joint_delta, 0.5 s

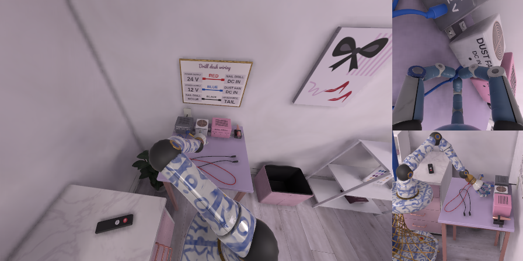R joints -61 62 -46 110 1 -20 111, 645 162 32, 79 -7 -61, 24 -88 41, 9, tips 0 -14 132, 9 5 131, -12 7 132. Torso joints 517. Base. Head 4 46. Camera 20 156 743, 70 4 -72, 6 -100 0

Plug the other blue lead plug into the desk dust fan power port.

R504502499492502501499491t500506496i501501501m506493494 B500500500
